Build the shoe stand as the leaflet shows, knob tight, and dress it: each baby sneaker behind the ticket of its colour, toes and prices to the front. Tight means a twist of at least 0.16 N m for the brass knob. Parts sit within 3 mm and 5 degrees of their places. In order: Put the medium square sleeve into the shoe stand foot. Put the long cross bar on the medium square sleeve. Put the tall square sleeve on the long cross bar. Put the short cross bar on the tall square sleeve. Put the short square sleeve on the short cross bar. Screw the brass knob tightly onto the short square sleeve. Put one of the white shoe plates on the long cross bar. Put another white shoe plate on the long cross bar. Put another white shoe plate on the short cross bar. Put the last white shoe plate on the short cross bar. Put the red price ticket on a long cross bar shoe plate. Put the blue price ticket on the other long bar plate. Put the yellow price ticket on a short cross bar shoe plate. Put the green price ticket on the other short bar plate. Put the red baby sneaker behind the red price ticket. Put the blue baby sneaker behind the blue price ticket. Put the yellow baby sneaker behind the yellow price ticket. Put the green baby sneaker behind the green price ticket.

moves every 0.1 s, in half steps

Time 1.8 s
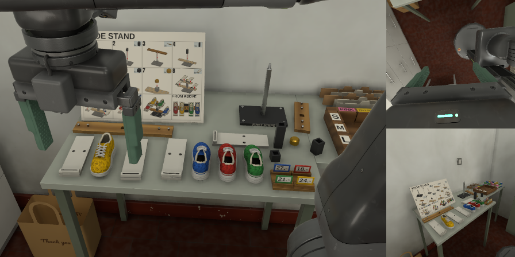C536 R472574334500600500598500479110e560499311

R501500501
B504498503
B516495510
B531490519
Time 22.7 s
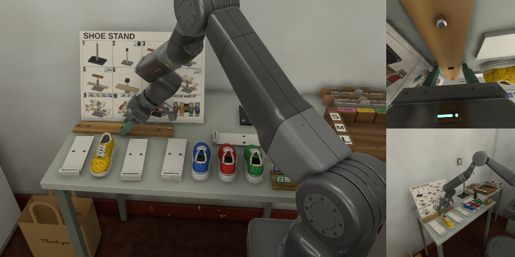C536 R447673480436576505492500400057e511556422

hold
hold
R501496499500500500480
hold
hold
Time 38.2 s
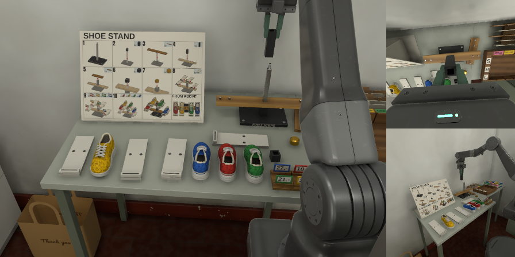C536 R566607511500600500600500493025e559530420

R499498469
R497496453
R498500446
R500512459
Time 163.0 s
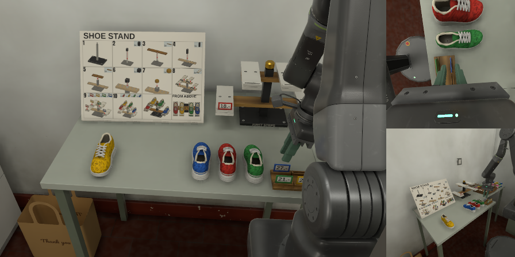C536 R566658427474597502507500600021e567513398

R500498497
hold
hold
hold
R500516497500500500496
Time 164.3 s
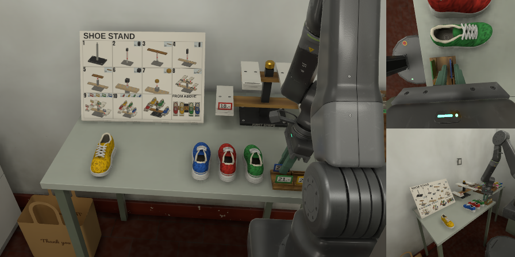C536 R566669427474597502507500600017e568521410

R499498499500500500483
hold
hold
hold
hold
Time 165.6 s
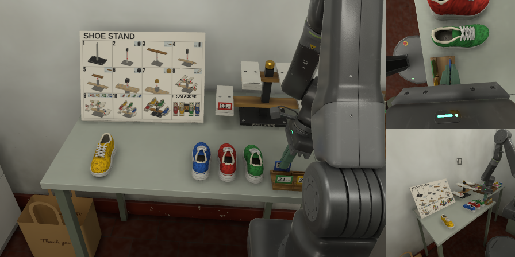C536 R567666427474597502507500600002e567519406

R536444544
R549448562
R558458573
R561464578
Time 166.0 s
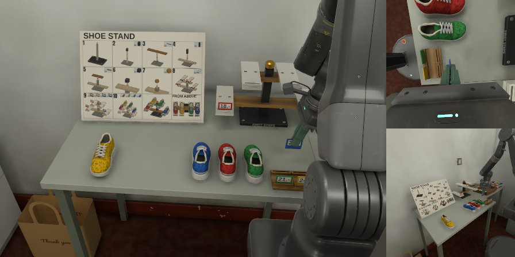C536 R577655440474597501507500600002e572515401

R561464578503502500500
R559464577
R558466576
R554470569
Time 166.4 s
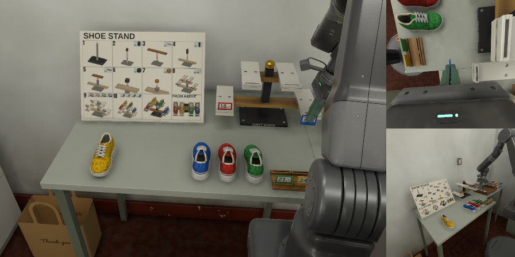C536 R590647458474597502508500600002e578518404

R545476558
R527494536
R510510515
R503510503
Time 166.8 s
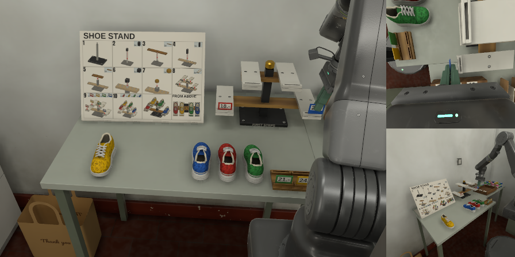C536 R597646467474597502508500600002e582521408

hold
hold
R499498499
hold
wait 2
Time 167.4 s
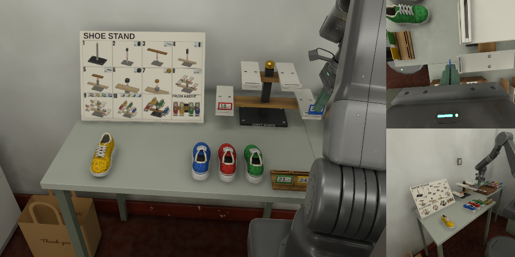C536 R597646467474597503508499600002e582522408

R500498511500498506500
R501500525500498511500
R503506530499500513500
R501510525500500511500
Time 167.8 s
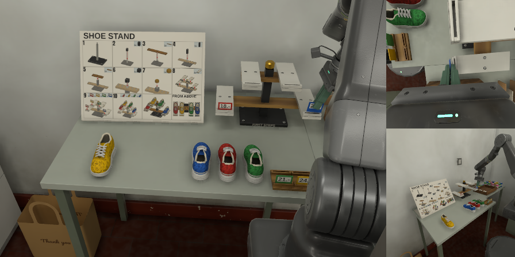C536 R597647471468595502507500600002e584525412

R501510514502498507500
R500510503
R500508500
R500506500
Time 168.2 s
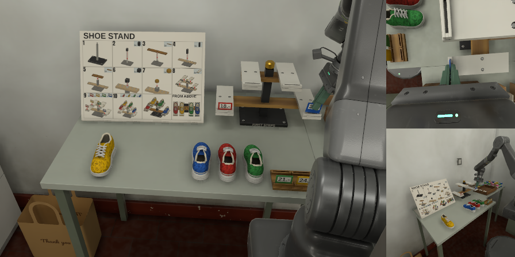C536 R597649474465594502506500600002e586528415

R503504500500502497500
R501504499500502492500
R499504499500500489500
R496504499500500489500
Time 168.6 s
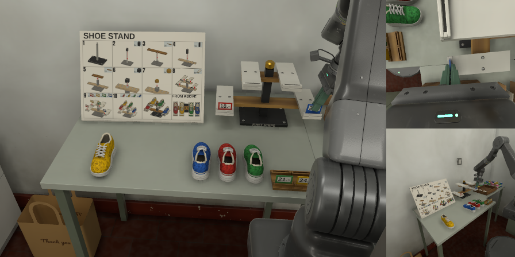C536 R598650474470595502507500600002e585528415

R496506499500500492500
R497506497500500494500
hold
R499500499500500497500
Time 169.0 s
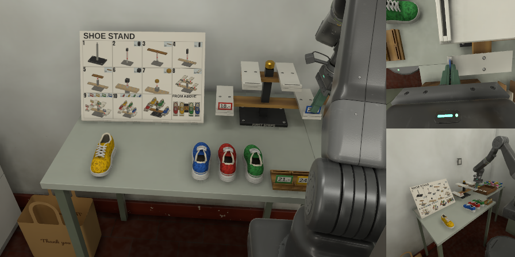C536 R597652474474597502507500600002e583527415

R499498499
R499498499500500500500
hold
hold
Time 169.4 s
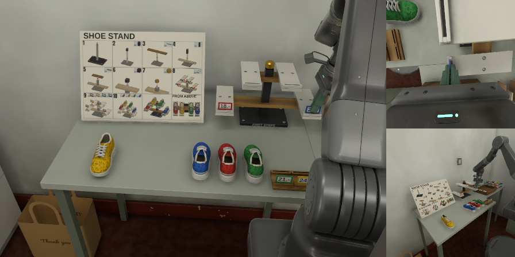C536 R597652474475597502507500600002e583527415

hold
hold
hold
R500498497500500500510
hold
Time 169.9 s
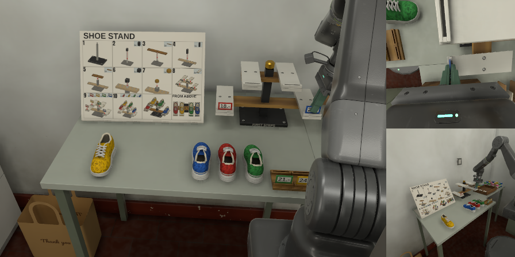C536 R597652474475597502507500600002e583527415

hold
hold
hold
hold
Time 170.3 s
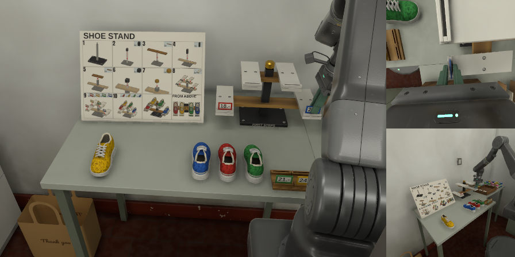C536 R597652474475597502507500600012e583527415

R499492499
R499478499
R497462494500500500509
R495448485
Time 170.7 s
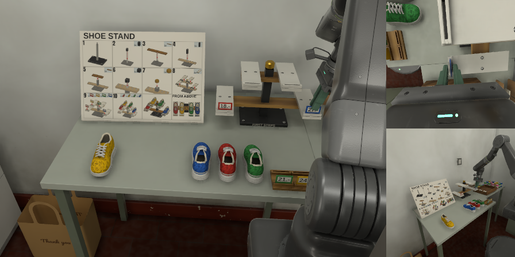C536 R597647473475597502507500600012e582525413

R487460461
R479490431
R473512412
R471518408
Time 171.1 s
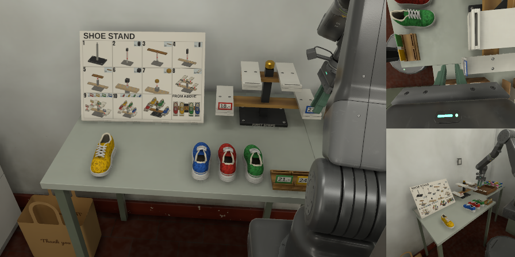C536 R593644460475597502507500600021e580518403

R471520408
R471520408
R473520409
R473518409
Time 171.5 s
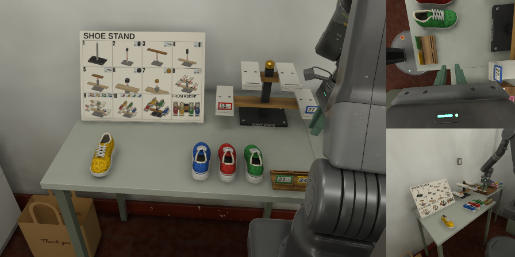C536 R588648443475597502507500600021e577513396

R471518408
R471520408
R476522417
R481522433
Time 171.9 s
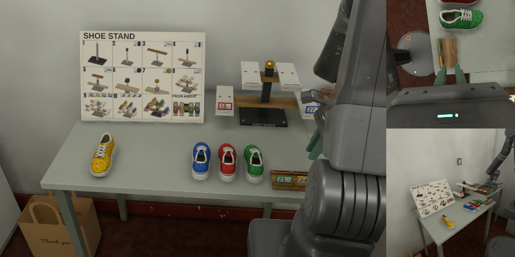C536 R581653421475597502507500600021e575510391

R486522454
R494522478
R498518493
hold
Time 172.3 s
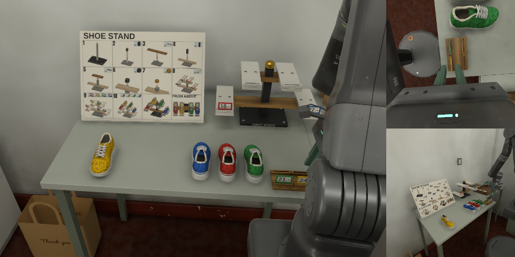C536 R579658415475597502507500600021e576512394

R499500499
hold
hold
hold
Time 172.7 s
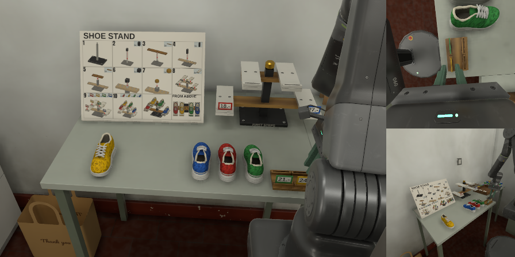C536 R579658415474597502507500600021e576512394

R500514500500502500496
R497530500
R499542501
R500544500
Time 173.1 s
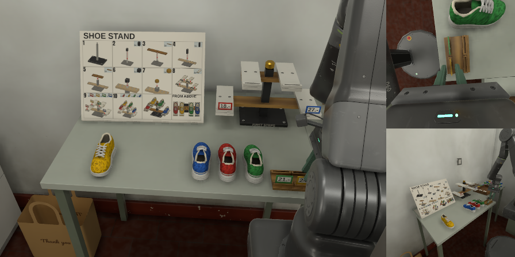C536 R579665415474597502508500600021e577516401

R500534497
R500520497
R500508497
hold
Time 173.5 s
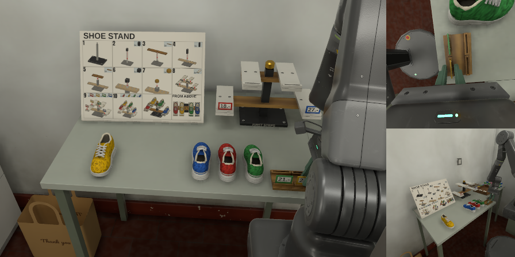C536 R579669415474597502508500600017e579520407

hold
R499500499501500501483
hold
hold
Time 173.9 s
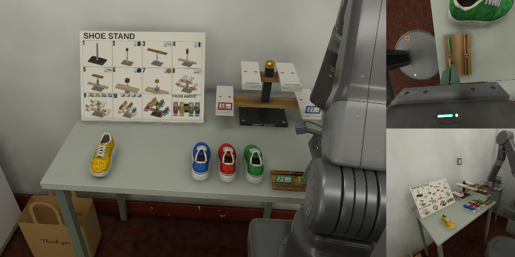C536 R579669415474596502508500600002e580520407

hold
hold
hold
hold
R500482500
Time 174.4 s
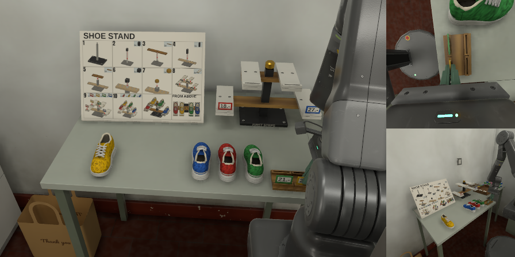C536 R579669415474596502508500600002e580520407

R497462503
R488444519
R476432541
R465432558
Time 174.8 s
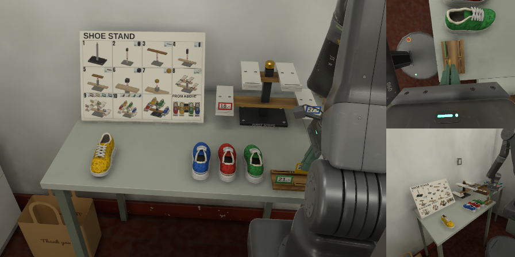C536 R578660418474597502508500600002e574512395

R459438571
R458442578500500500500
R458442578
R458442575
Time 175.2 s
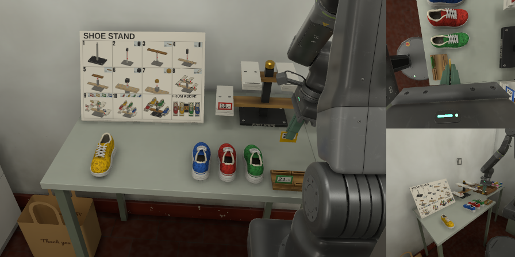C536 R568645436475597502508500600002e567509388

R458440575
R459440577
R458442578
R458442575
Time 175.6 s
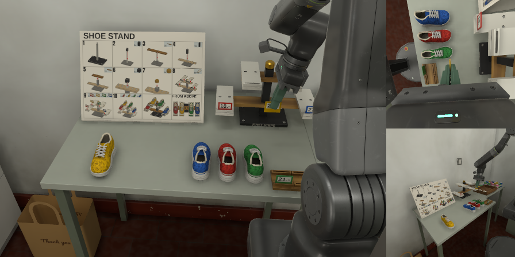C536 R558632453475597502508500600002e563508388

R459444574
R463448566
R470460556
R479484535
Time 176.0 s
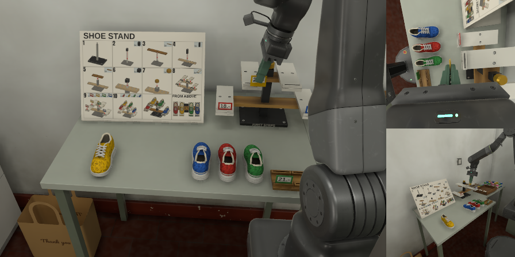C536 R550621468475597502508500600002e559510391

R491504516
R499508504
hold
R500498497
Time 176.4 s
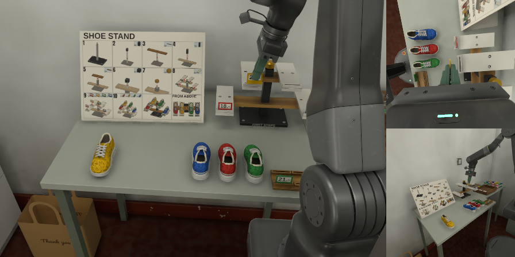C536 R549622471474597502508500600002e559511393

hold
hold
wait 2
R502498510500500494500
R501500523500500489500
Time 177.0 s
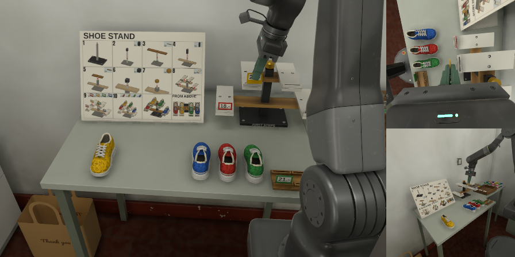C536 R549622471475597502508500600002e558511394

R501504528498500487500
R502510527498500487500
R501510517
R500512503
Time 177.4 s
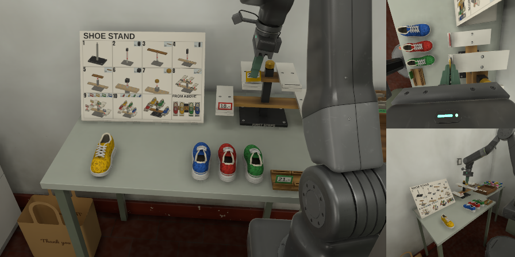C536 R549623477484599501508501600002e556514399

R501508499
R500506500
R497504500
R497504500501500501500
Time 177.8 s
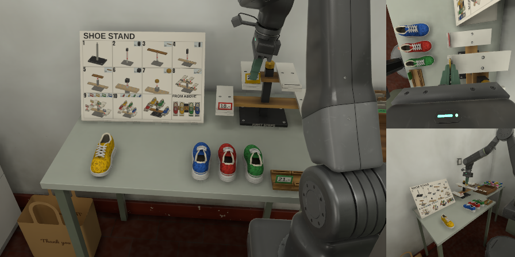C536 R548626478484599501508500600002e556515400

R499502499502500507500
R501502499502500510500
R504504498502500510500
R504504498500500508500
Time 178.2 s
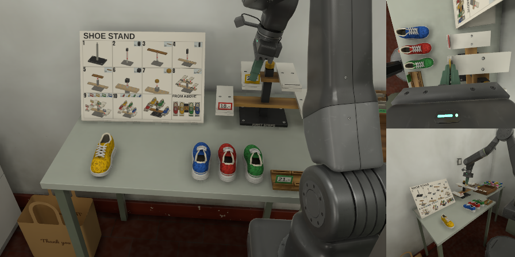C536 R548627478478598502508500600002e557515400

R504504496500498506500
R504504496502498504500
R503502497
hold
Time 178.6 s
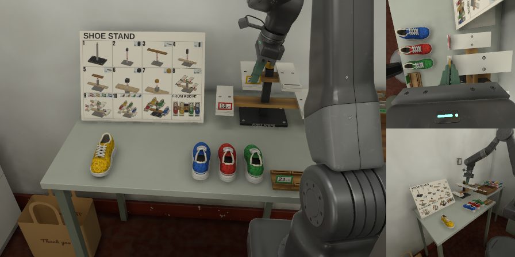C536 R549627477475597503507499600002e558515401

hold
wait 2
R500498497499500501510
hold
hold
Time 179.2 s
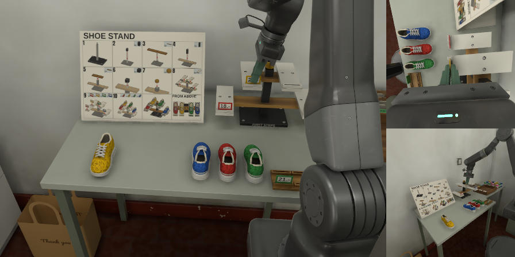C536 R549627477474597502507500600011e558516401

hold
R501492499
R501476499
R501458496501500499509
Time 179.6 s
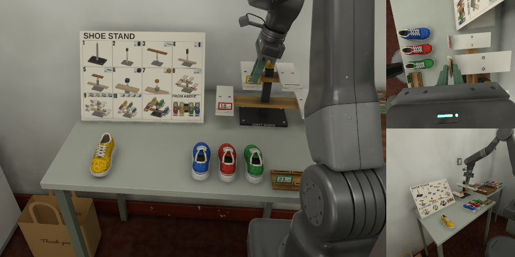C536 R549625477474597502507500600012e559515400

R504440487
R507456466500500500500
R516500436
R521534419
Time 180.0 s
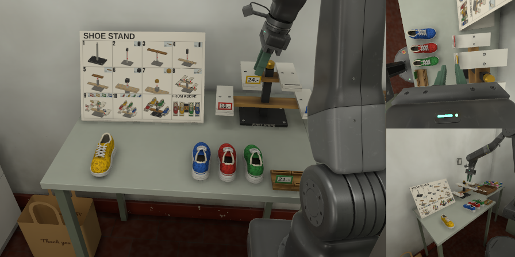C536 R551619470475597502507500600021e560510391

R521548416
R521552419
R522554417
R522554417
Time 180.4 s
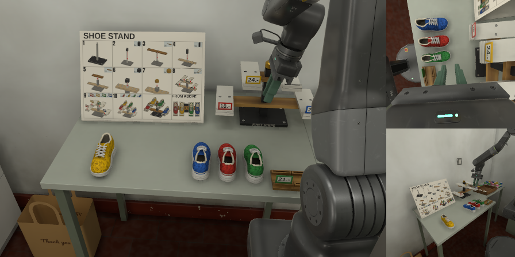C536 R556630452475597502507500600021e562507385

R521554419
R521552419
R520552417499500501500
R521552419
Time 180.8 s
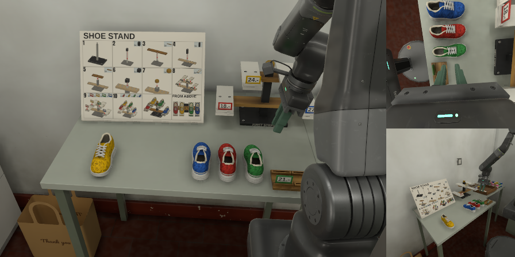C536 R560642434474597502507500600021e564507384

R521554419
R520552426
R516548439
R510540460
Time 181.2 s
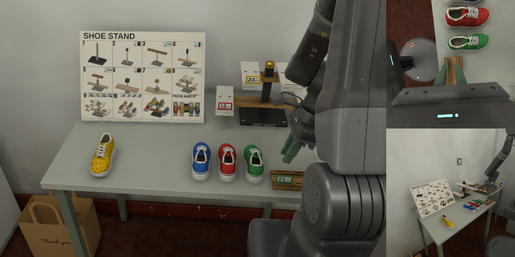C536 R565654418474596502507500600021e566509389

R505530480
R501518493
hold
hold
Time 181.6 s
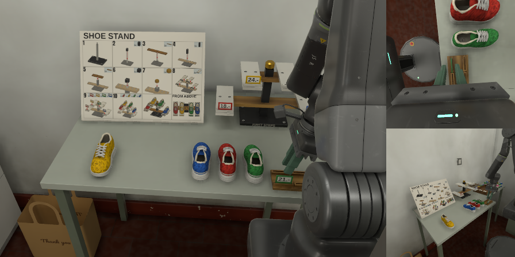C536 R565658416474596502507500600021e567511394

hold
hold
hold
R500516500501502499496
R503532500
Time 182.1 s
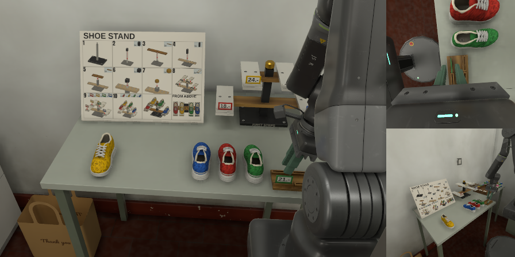C536 R565659416474597502508500600021e567512396

R501540499
R500542500
R500534500
R501522499
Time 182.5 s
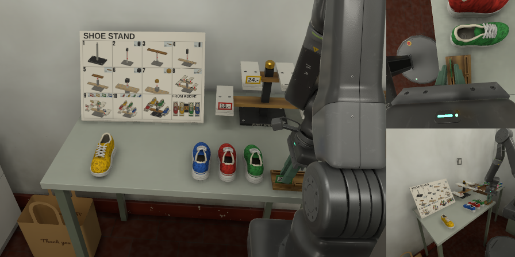C536 R565668416474597502508500600017e568519406

hold
R500502497
hold
R499498499500500500483
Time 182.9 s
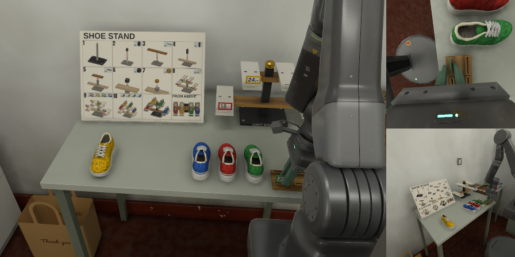C536 R566669416474597502508500600017e568520408

hold
hold
hold
hold
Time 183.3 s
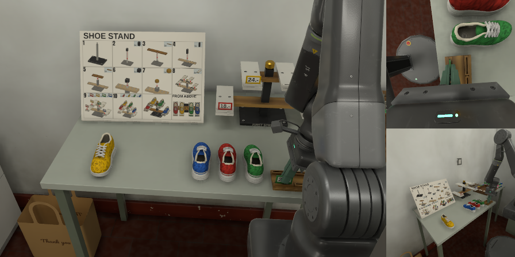C536 R565669416474597502508500600002e568520408

hold
R501486499
R501468501
R503446514
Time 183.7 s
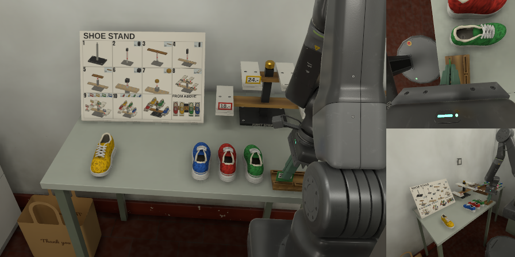C536 R566665417474597502508500600002e568517404

R507432531
R512432552
R517438567
R518440574
